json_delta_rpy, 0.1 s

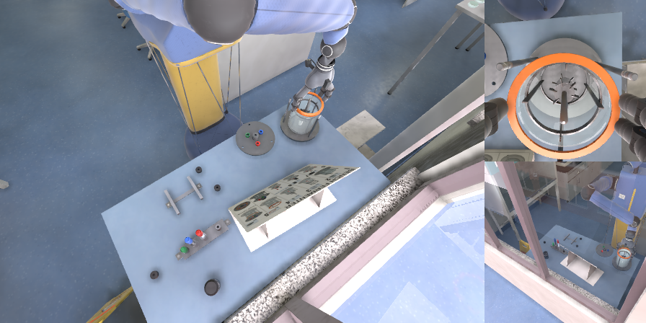R 598 217 183, 0 0 -100, 13 99 0, 122, tips 0 -75 176, 15 69 178, -15 69 178. Base. Camera 962 -373 922, -35 24 -90, 55 83 0

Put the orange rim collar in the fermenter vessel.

{"arm": {"position": {"x": 0.1, "y": 0.1, "z": -2.9}, "grip": 0.70}}
